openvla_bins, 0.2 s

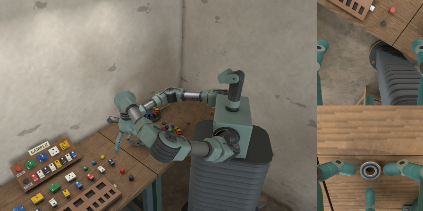R -144 253 1682, 2 83 55, 95 -18 24, 48, tips 0 -32 133, 28 16 132, -28 16 132. L -135 174 1158, 2 83 55, -29 -52 80, 142, tips 0 82 147, 71 -41 147, -71 -41 147. Base. Camera 1159, -2 -84 -55

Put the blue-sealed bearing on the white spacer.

128 136 133 128 128 128 87 128 128 128 128 128 128 128 128 128 128 128 128 128 128 128 255 128 128 128 128 128 128 128 128 128 128 128 128
